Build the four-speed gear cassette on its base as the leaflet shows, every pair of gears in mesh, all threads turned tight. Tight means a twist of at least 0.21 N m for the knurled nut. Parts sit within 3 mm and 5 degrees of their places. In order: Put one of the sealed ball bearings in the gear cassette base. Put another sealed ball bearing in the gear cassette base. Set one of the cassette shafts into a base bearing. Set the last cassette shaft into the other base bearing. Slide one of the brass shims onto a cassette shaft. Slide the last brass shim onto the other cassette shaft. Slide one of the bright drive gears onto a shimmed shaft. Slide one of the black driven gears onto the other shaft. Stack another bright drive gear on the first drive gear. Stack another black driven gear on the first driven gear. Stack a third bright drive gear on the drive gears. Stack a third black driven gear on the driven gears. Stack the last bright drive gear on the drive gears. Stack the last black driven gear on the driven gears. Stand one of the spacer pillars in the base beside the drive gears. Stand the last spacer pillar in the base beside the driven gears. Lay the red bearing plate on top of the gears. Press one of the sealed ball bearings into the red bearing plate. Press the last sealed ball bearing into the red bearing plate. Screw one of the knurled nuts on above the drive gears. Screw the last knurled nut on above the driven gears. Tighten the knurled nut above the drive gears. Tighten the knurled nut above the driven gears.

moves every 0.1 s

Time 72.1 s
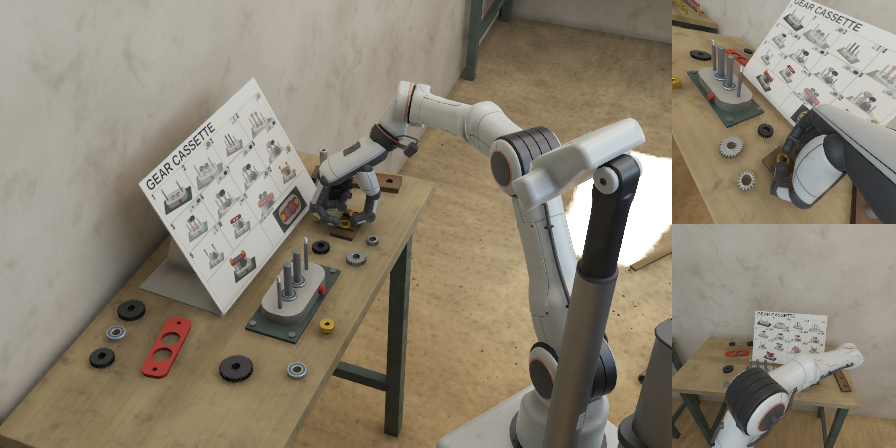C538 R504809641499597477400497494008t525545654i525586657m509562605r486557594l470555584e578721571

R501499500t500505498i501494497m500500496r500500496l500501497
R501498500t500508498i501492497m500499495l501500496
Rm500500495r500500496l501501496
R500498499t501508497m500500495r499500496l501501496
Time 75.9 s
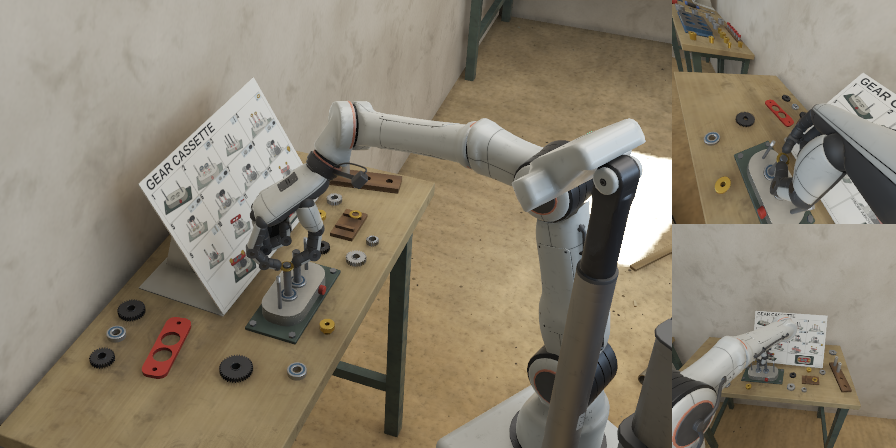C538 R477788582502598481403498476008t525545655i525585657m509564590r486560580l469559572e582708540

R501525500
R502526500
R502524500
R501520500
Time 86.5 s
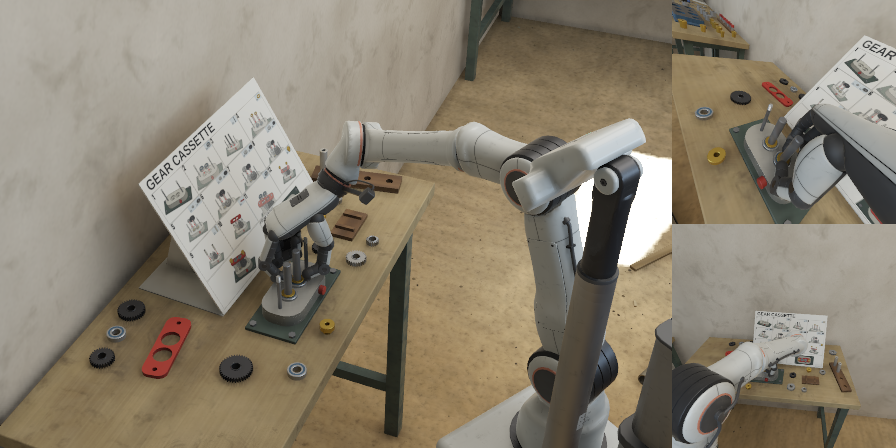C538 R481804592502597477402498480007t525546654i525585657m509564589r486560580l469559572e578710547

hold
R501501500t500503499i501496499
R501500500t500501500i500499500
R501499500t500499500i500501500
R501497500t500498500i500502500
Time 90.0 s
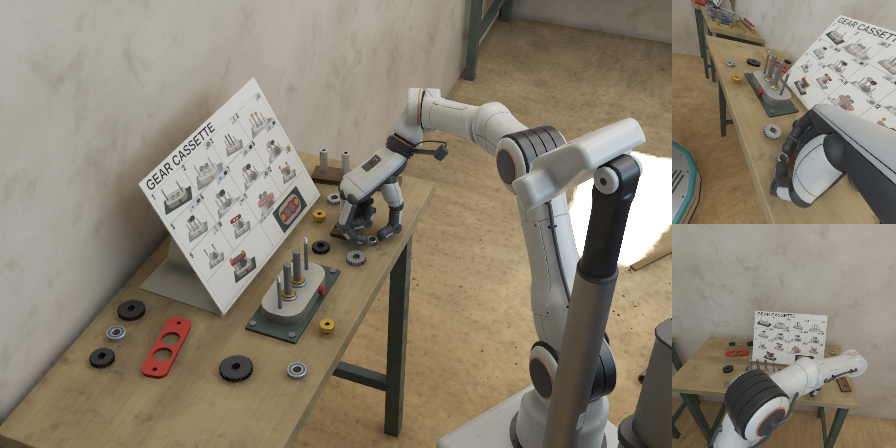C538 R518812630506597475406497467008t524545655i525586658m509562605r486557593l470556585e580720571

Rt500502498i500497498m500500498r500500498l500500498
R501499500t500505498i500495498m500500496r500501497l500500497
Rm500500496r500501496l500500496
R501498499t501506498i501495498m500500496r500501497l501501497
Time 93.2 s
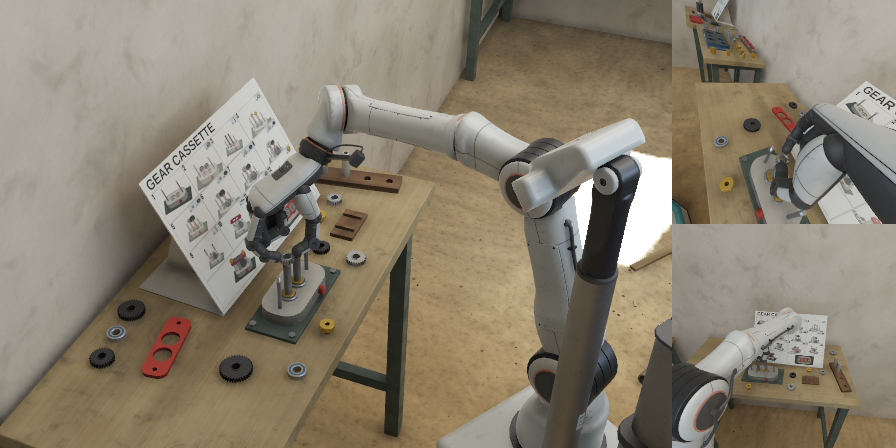C538 R477782582507597475406499467009t524544655i525585657m509564589r486561579l469560572e578710544

hold
hold
R501503500
R500507500
R500511500
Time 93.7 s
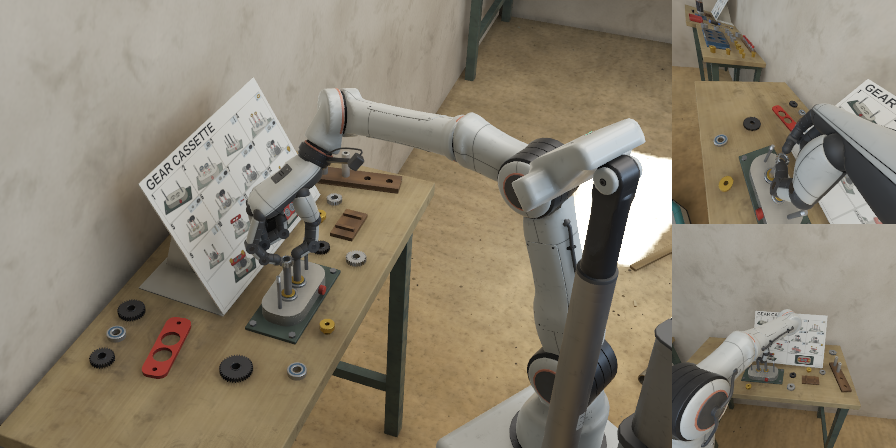C538 R477784582507597475406499466009t524544655i525585657m509564589r486561579l469560572e577710545

R501515500
R502521500
R502526501
R502528500
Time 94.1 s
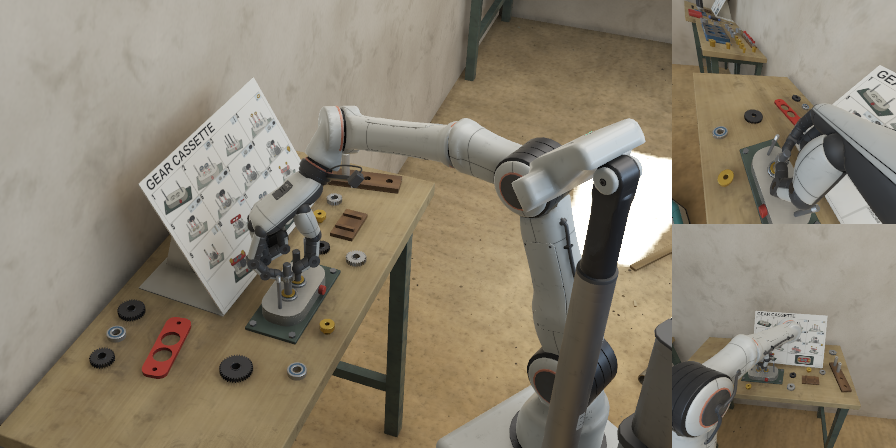C538 R477795582508597475406499466009t524544655i525585657m509564589r486561579l469560572e576711546

R502525500500501500500t501508496
R501517500t501507497
R501509500t501509496i502492496
Rt501510496i502491496
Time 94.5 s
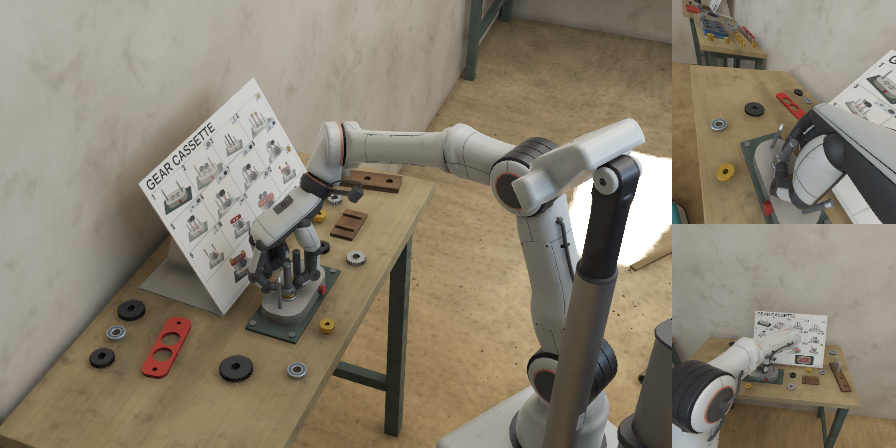C538 R477801582507596475406499467009t525544655i525585657m509564589r486561579l469560572e575711547

Rt500508497i501494497
Rt501509496i501492496
Rt501510496i501491496
Rt501512495i502490495
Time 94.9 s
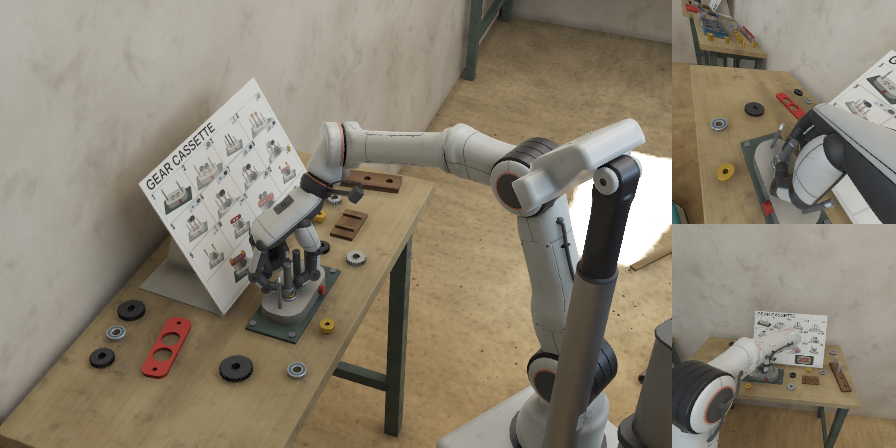C538 R477801582507597475406499467009t525544655i525585657m509564589r486561579l469560572e575711547

Rt501513494i502488494
Rt501514494i502487494
Rt501515493
hold
hold
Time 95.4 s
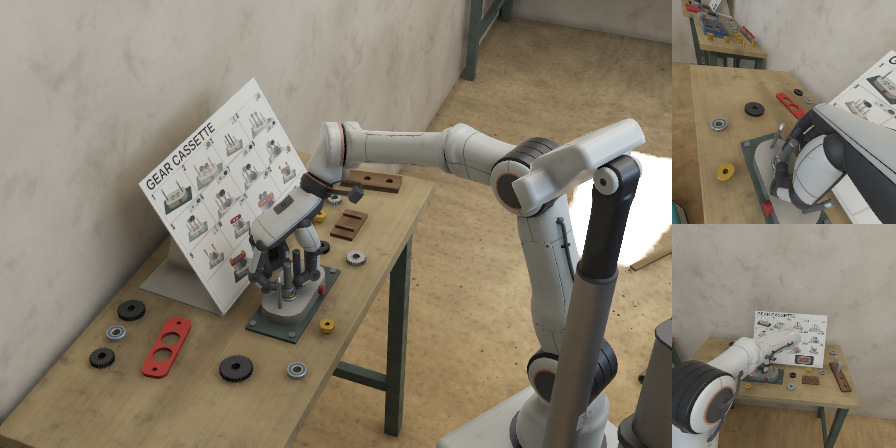C538 R477801582507597475406499467009t524544655i525585657m509564589r486561579l469560572e575711547

Rt501508497i501493497
Rt501500500i500499500
R501499500t500499500i500501500
R501497500t500498500i500502500
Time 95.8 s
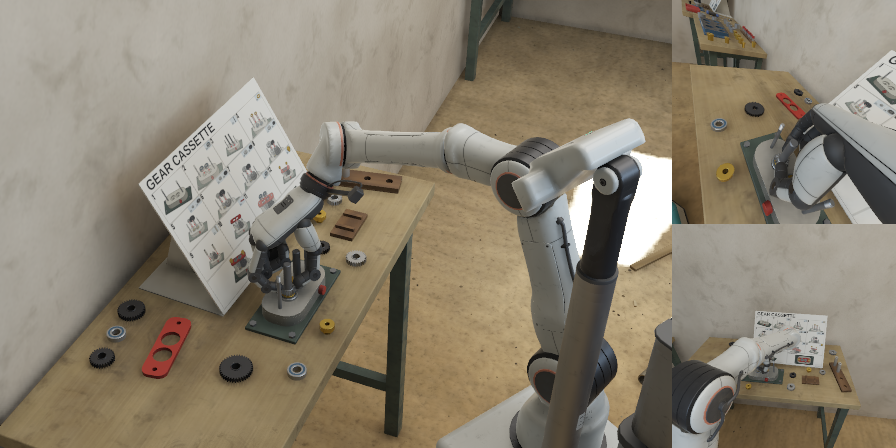C538 R477801582507597475406499467010t525544655i525586657m509564589r486561579l469560572e575711547

R502492500t500497500i500503500
R502485499t499495500i499507500m500499504r500499502l500499502
R501478499t499491500i499511500m500498509r500495505l501496504
R500475498t498487506i498514503m500498510r500497509l500498506
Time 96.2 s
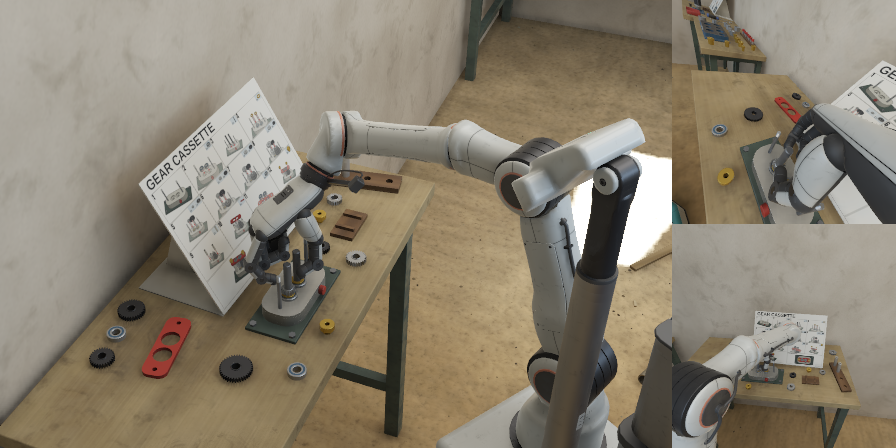C538 R477794582507597475406499467022t524536656i524596657m509562596r486557583l469557575e576711546

R496481489t495487514i498512510m500500509r500499505l501497505
R491488478t496494509m500500507r500500503l501499507
R486496465500498501500i499505507r500500503l501499506
R483502456499497502500t499500500l500501504
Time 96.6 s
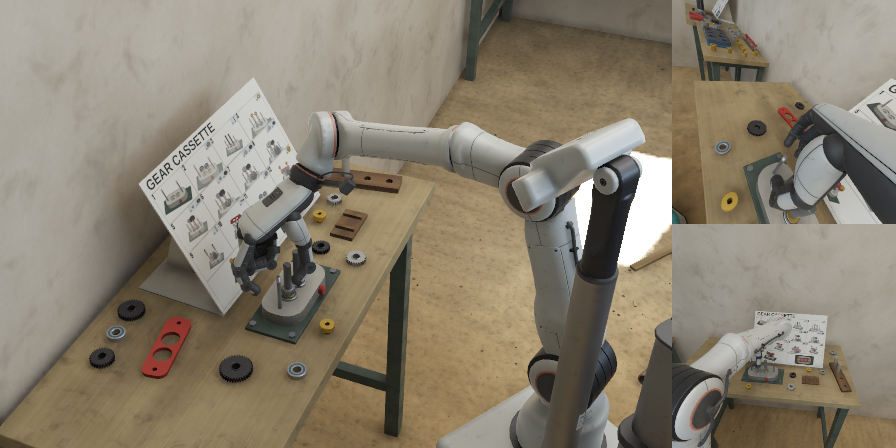C538 R473790573507597475406498466036t520527666i522607668m509561604r486557588l469555582e577710542

R483507452498497503500m500500501r500500503l501500502
R486510452498497503500t502499500r500500503
R485514453499497504500t502499501r500500503
R482518456499497504500
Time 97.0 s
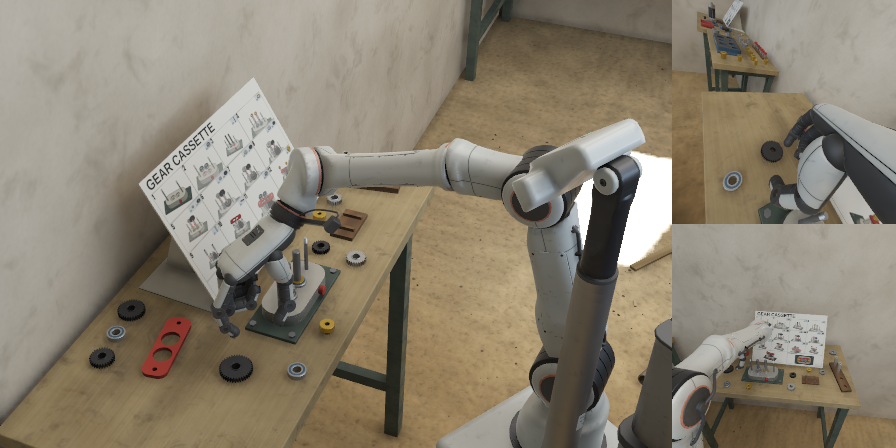C538 R464796550505597474408494461038t521525667i522608669m509561605r486557593l470555585e577709537

R479522467498497503500
R478525478498498503500r500500501
R486522490499499503500
R495515497
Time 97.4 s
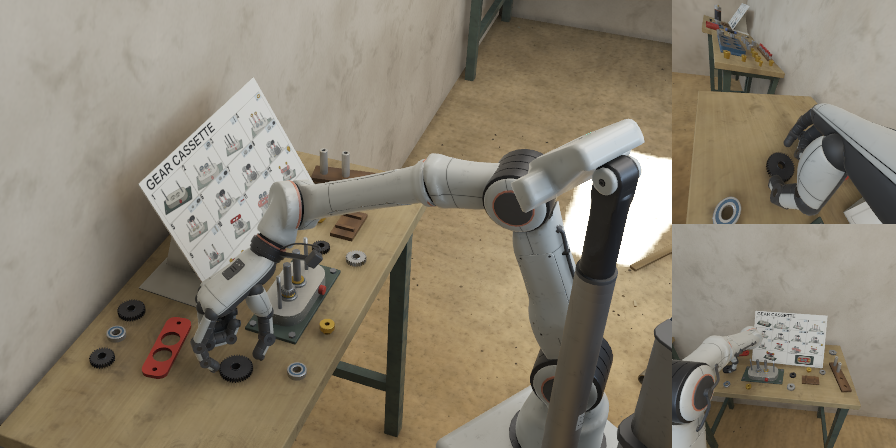C538 R456806541504596473410492458038t521525668i522608669m509561605r486557594l470555585e570711538

R499507501
R501501501499500501500
hold
hold
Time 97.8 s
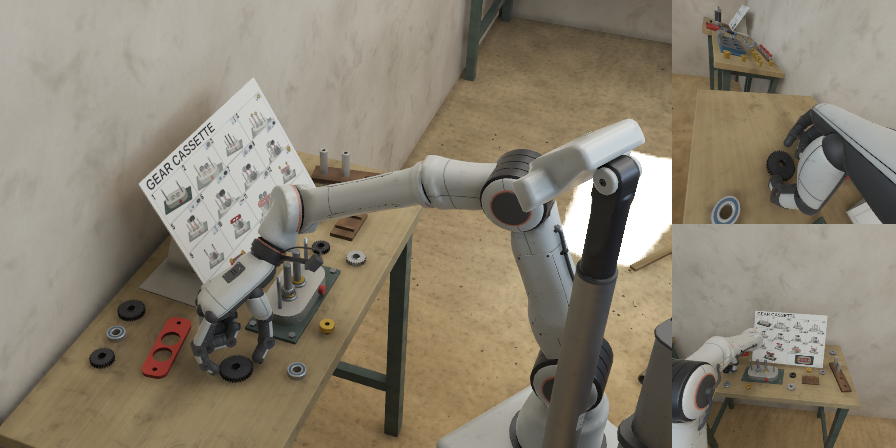C538 R456807541503596472410490458038t521525668i522608669m509561605r486557594l470555585e569711539

hold
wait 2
R501503500
R501506500
R502507500
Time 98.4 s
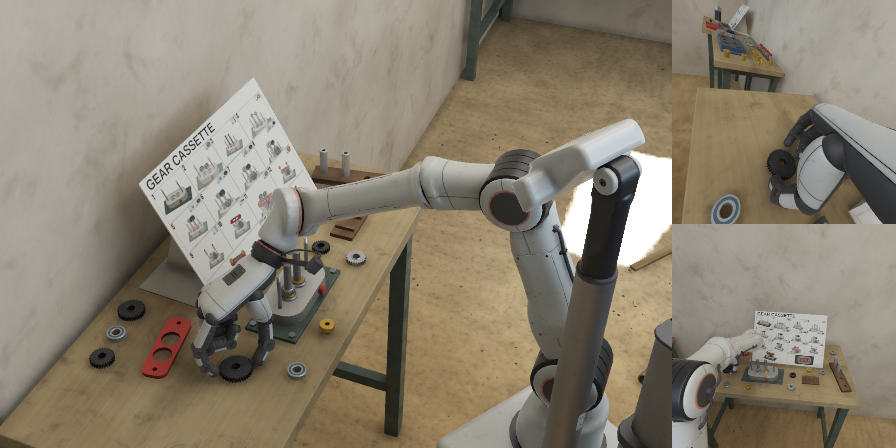C538 R456809541503596472410490458038t522526668i522608669m509561605r486557594l470555585e569712539

R502506501
R501506500t500499500
Rt499498501
R501505499500500501500
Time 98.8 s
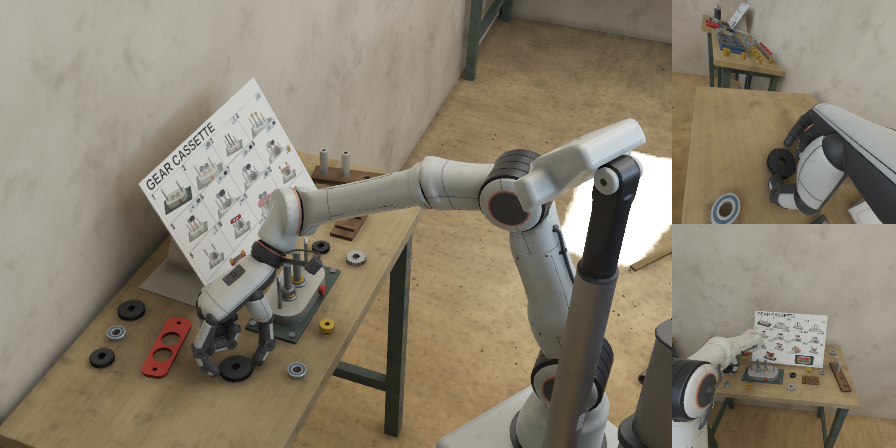C538 R456809542503596473410491458038t523526667i522608669m509561605r486557594l470555585e568712539

Rt498497501
R502506499t499500497i500497495
R502509500t500504491i501495491
R501510500t500505491i501496491
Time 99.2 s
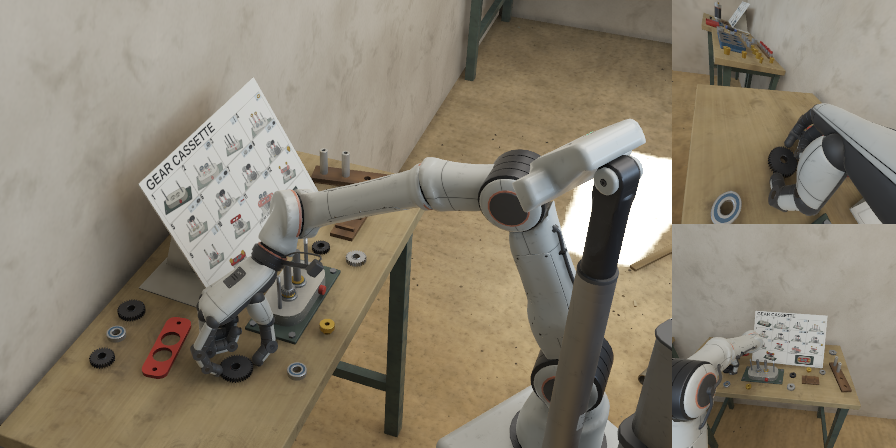C538 R456811542503596473410491458033t523529660i522604662m509561605r486557594l470555585e568712539

R501507500t500505492i501496493
Rt499502502i500497501
Rt499502504i500495502m500500498r500500498l500501498
R501500500t500503502i501495499m500500496r500500497l500501497
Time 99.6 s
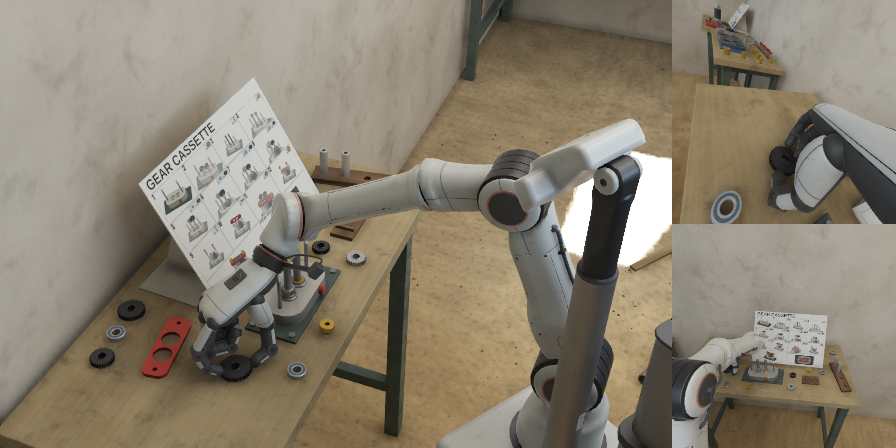C538 R456811542502596473410490458031t523530660i522603661m509562604r486557592l470556583e568712539

Rt500505498i501494497m500500496r500500496l500501497
Rm500500497r500501497l501500497
Rt500506498i501493497m500500497r500501497
R501500500
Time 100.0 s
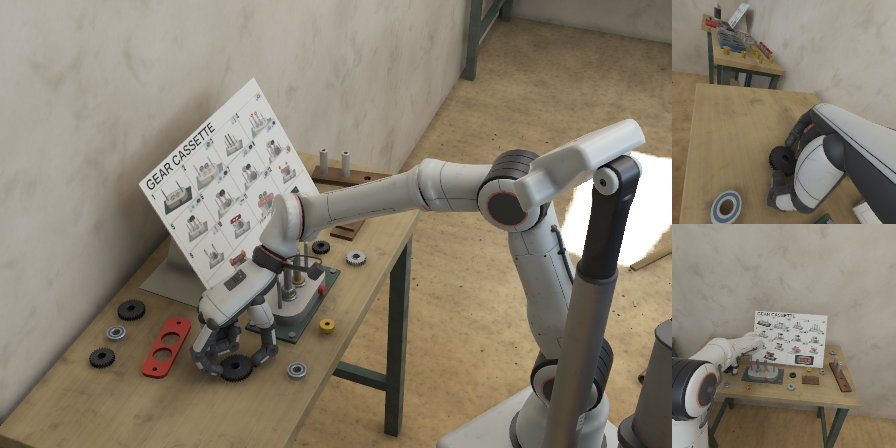C538 R456812542502596473410490458031t523530658i523603659m509562599r486558588l470556580e568712539

R501499500t500508499i501492498m500501498r499501498l500501498
R501498500
R501495500t499509498i501491497m500500498r500501498
R501492500
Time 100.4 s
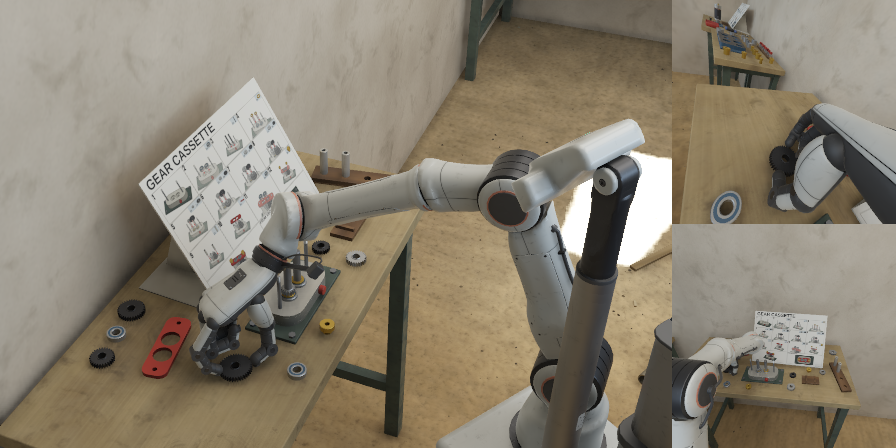C538 R456811542502596473410490458030t522531658i522603660m509562597r486559586l470557578e568712539

R501487500t501510497i502489496m500500498r500500498l501500499
R502482501
R505470506500499501500t501511497i502487495m500500498l500500498
R509461513499498501500
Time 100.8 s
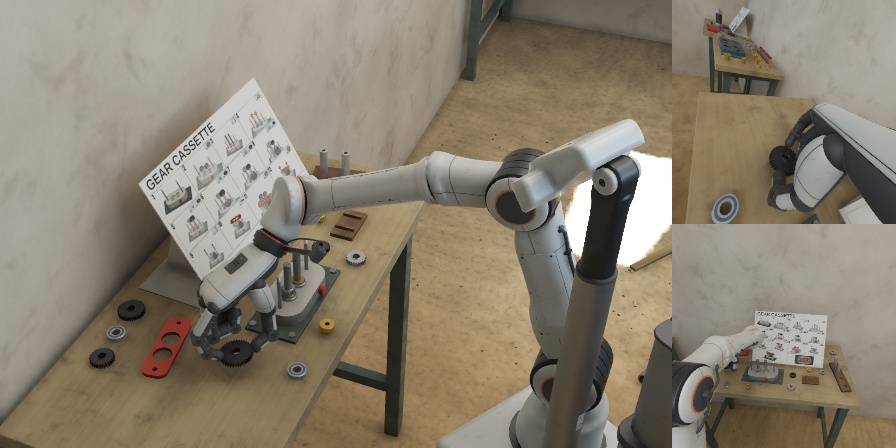C538 R457801544502596472410489457030t523532658i523603660m509562595r486558585l469557577e571711538

R513457523499498501500t500512497i502486495r500501498l500501499
R517460532499498501500
R521466539499498502500t501513497i503485495m500501498l501501499
R523473542
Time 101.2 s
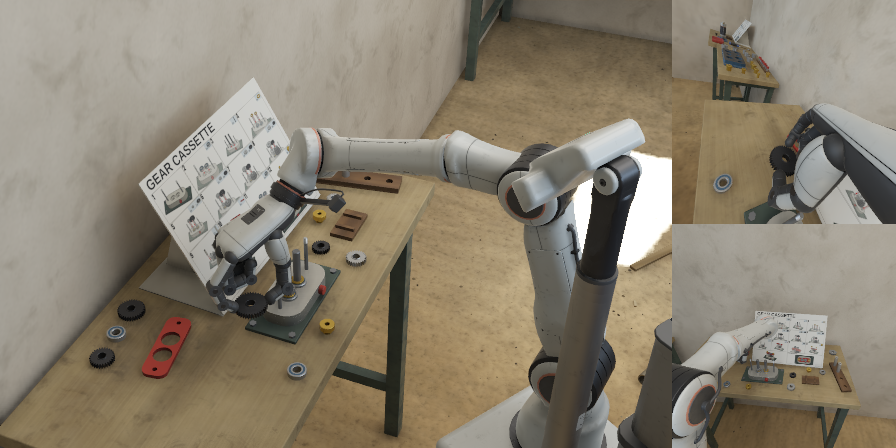C538 R464785558499596471412486455030t523532658i523603660m509563593r486559583l470558575e576709539

R525477546498498501500t501514496i502483494m500501498r499501498l500500499
R525481547
R525487549499498500500t501515496i502482493m500500499l500500499
R526492548499498501500
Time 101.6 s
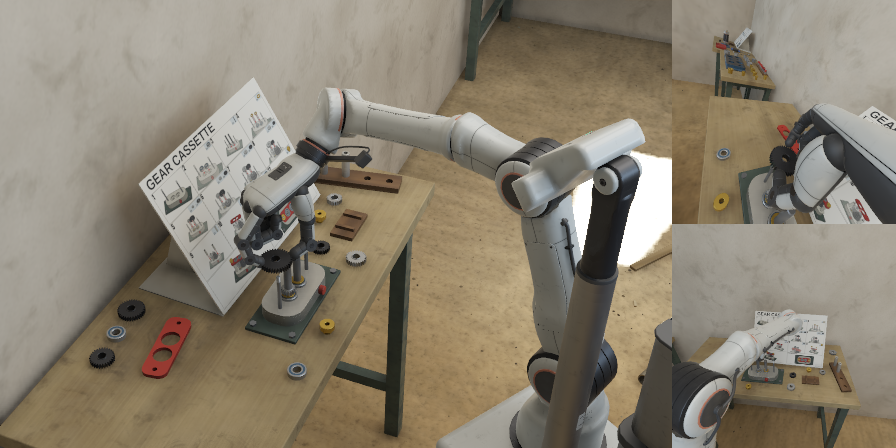C538 R475778578498595470413483453030t523532657i522603660m509563592r485560582l469558574e577710546

R524498543t501517496i503481493m500500498r500501498l501501499
R520502536499498500500
R512507521
R505510508i503480492l500500499
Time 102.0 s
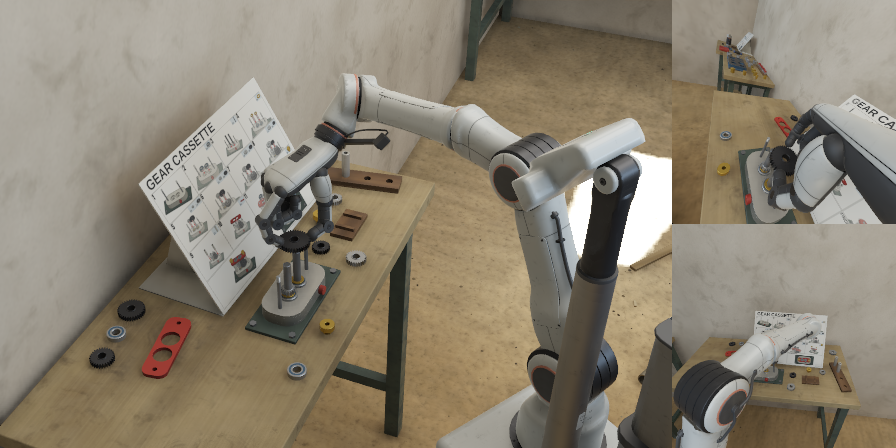C538 R482780591497595468414481452030t523532657i522604660m509563590r486561580l469559573e575713553

R502506501
hold
R501498500501500500500
hold
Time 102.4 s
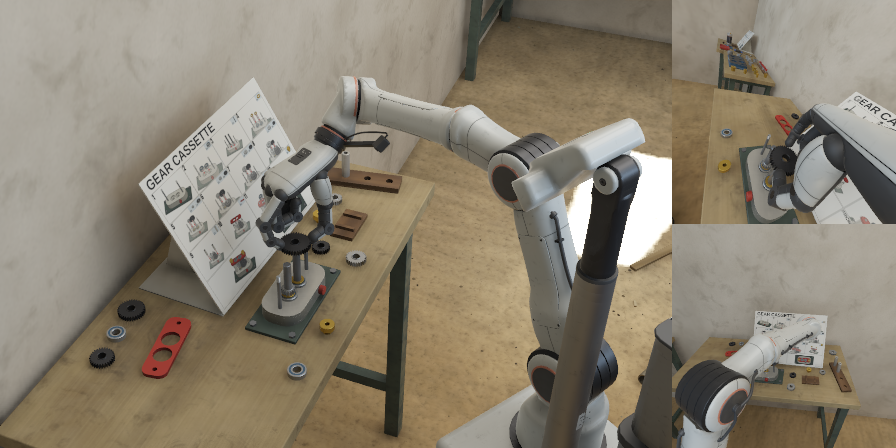C538 R482781591498595468414482452030t523532657i522604660m509563590r486561580l469559573e575713553

hold
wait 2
R502503500499500500500
R502507500499499499500
R502509500
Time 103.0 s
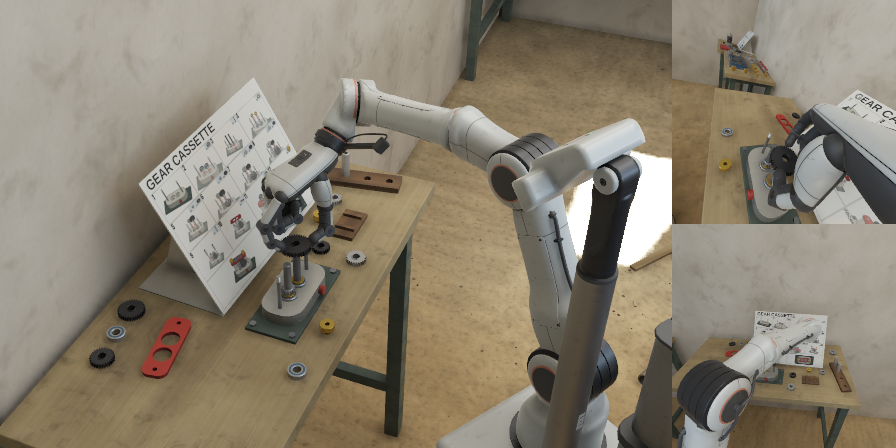C538 R482783591498595468414482452030t523532657i522604660m509563590r486561580l469559573e574714554

R501508500
R501510500498500499500
R501513500497500498500
R501516500497500498500
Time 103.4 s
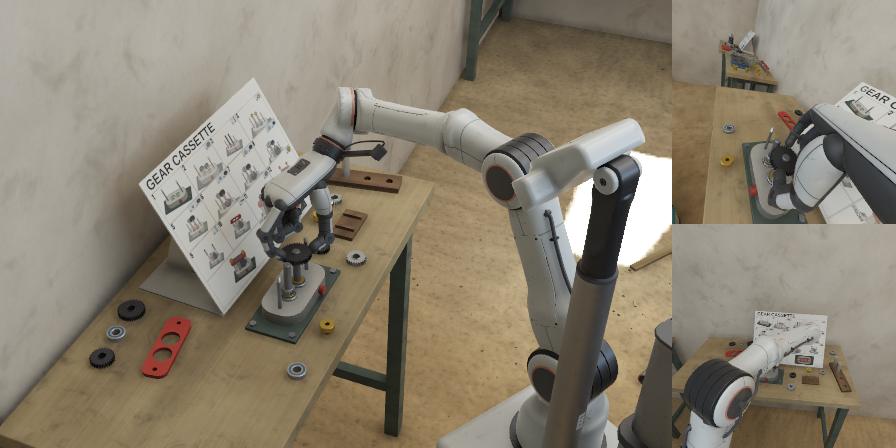C538 R482788591500594466414483452030t523532657i522604660m509563590r486561580l469559573e573715556

R501516500498500499500
R502519500
R502519500
R502515500
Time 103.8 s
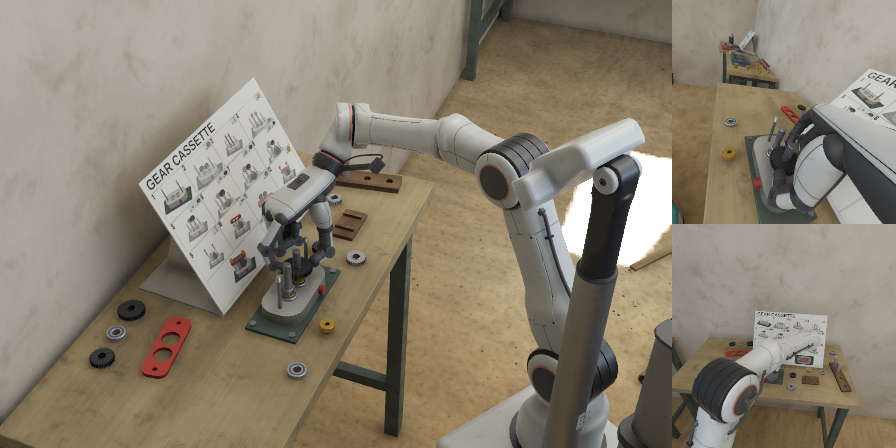C538 R482796591502593463414483452030t523532657i522604660m509563590r486561580l469559573e571716558

R501511500
R501507500
R501505500
hold
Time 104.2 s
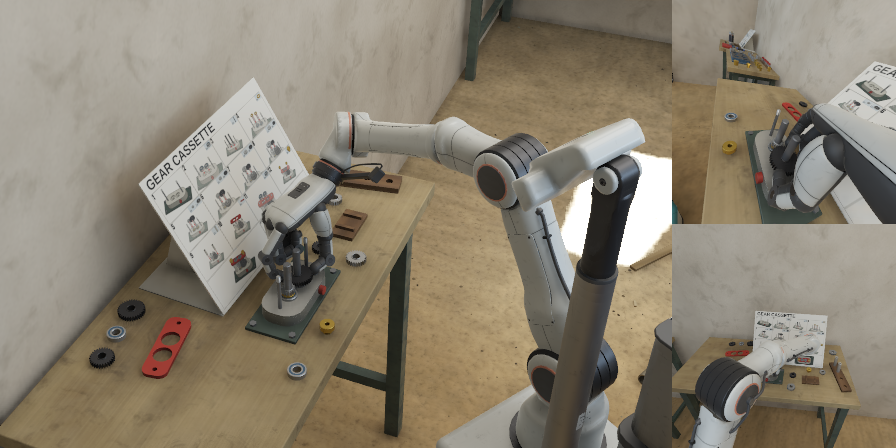C538 R482801591502593463414483452030t523532657i522604660m509563590r486561580l469559573e570717559

hold
hold
hold
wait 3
R502498500t500508498i502489496
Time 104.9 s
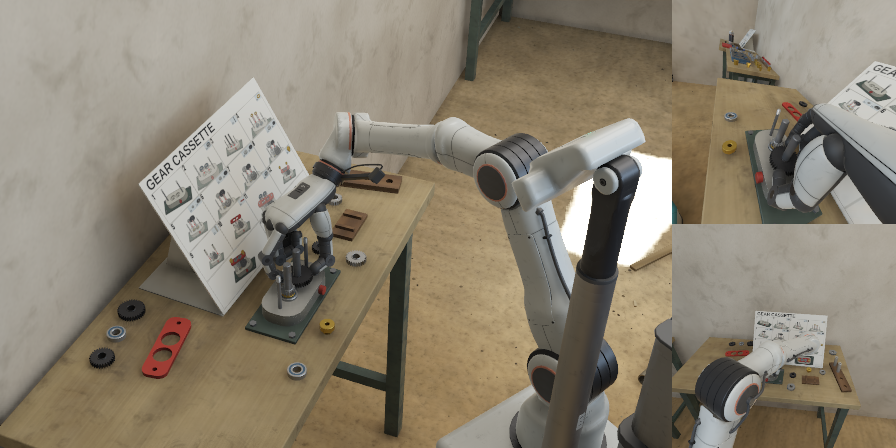C538 R482801591501593464414483452030t523533657i522604660m509563590r486561580l469559573e570717559

R502496500t500499500i500499500
R501494500t499499502i499501502
R501492500t498499503i499502504
R501489499t501498505i499503505
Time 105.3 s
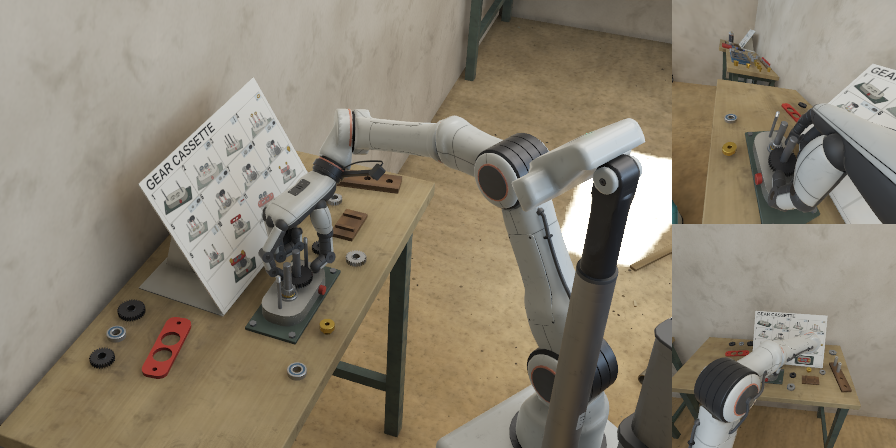C538 R482799591502593464414483452033t522531660i522606663m509563590r486561580l469559573e571717559

R501485499t497496508i499503506m500499502r500499502l500499502
R501476499t499496506i500501504m500499508r500498506l500500504
R501468500t497498503m500498510r500499504l501499505
R502470501t500499500m500500509r500498509l502496505
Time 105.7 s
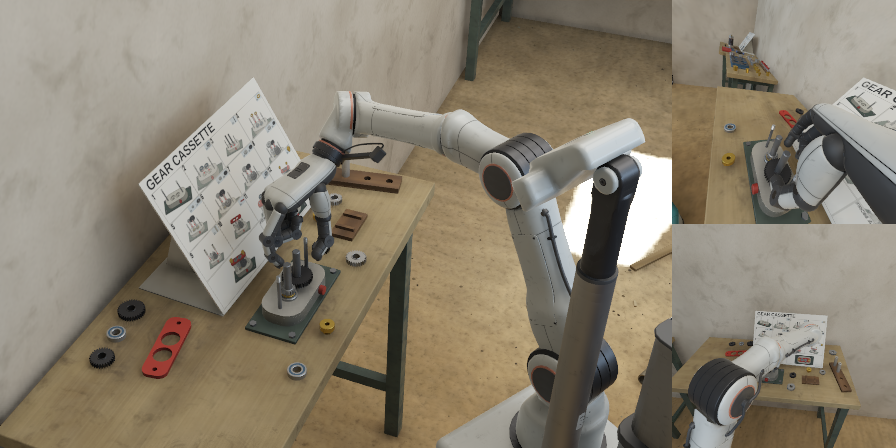C538 R482790591501593464414483452037t521527667i521608668m509562598r486559585l468559577e572715557

R502477503501501500500t501499500m500500507l502497505
R505487514503501502500r500499506l501499505
R508493526506502504500m500500503r500500503
R510498537509503505500r500500502l500500503
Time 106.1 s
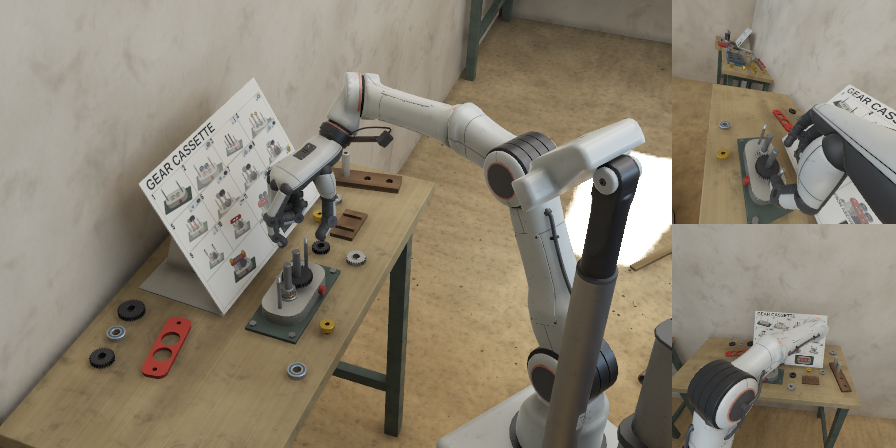C538 R484783600497595470413483453038t521526667i521608668m509562605r486557593l470556583e574715557

R512500543511503505500
R513503547512504505500
R513505547513504505500
R512506547513504506500
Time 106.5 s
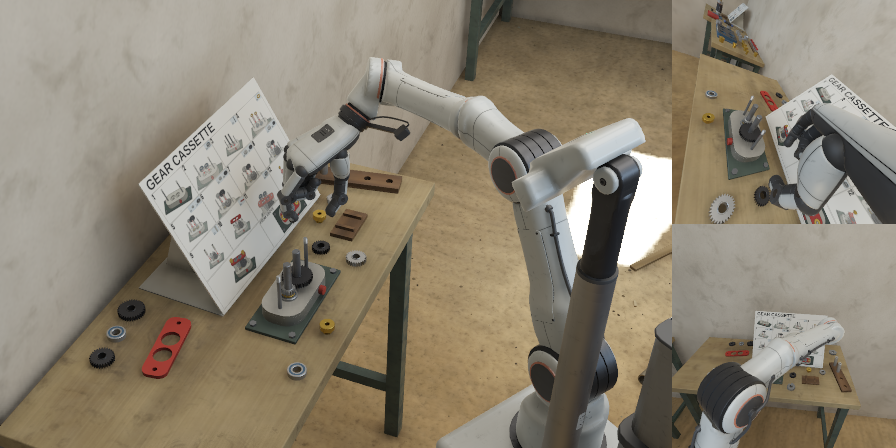C538 R488785619489598486412484455038t521526667i521608668m509562605r486557594l470555585e576716561

R512507546513504506500
R513509547513504506500
R512510546513504506500
R512512545513504506500
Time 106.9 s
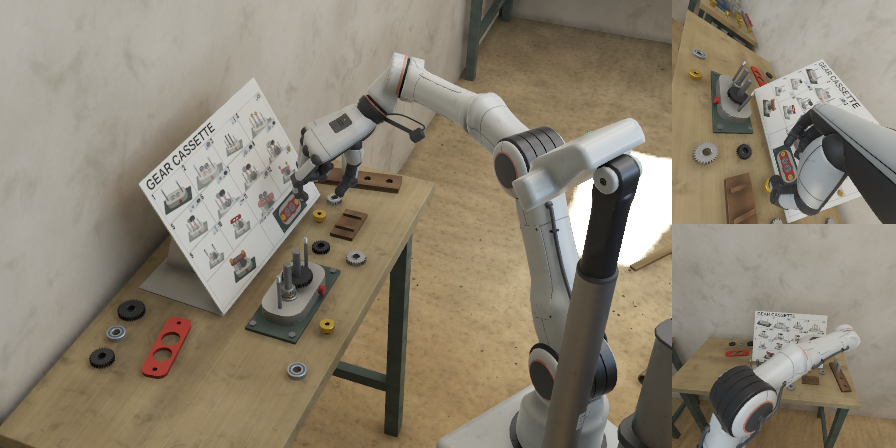C538 R493789643479598506411484457038t521526667i521608668m509562605r486557594l470555585e578717565

R512514545514504506500
R511517544514504505500
R510520542513504505500
R509525535512504506500
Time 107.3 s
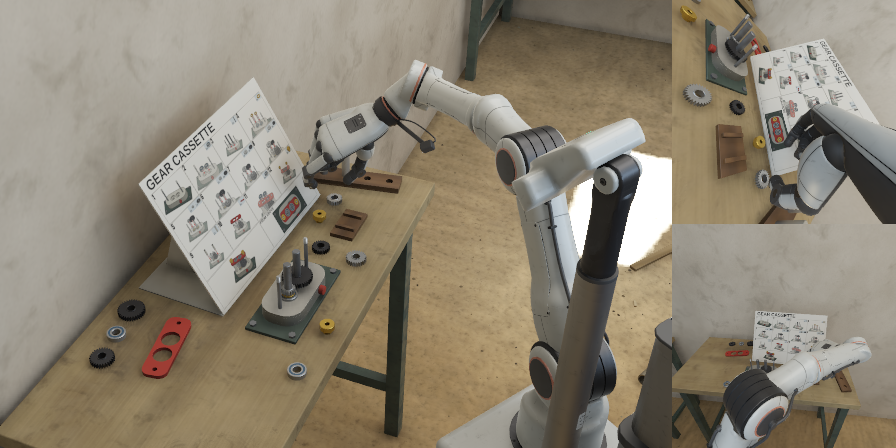C538 R498797663473593525410485459038t521526667i521608668m509562605r486557594l470555585e580720570

R508529525511504505500
R504523512508502503500
R501515502
R500508499
